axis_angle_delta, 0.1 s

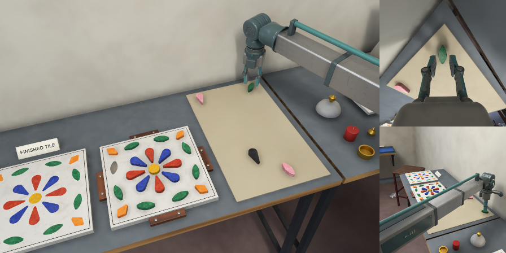R 851 142 50, 6 -6 -100, -77 -64 0, 30. Base. Camera 69 776 780, 65 -30 -70, -46 -89 -4

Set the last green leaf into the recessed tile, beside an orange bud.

position: 0.2 -0.2 -0.1; rotation: 0.74 0.65 -0.16 4.6
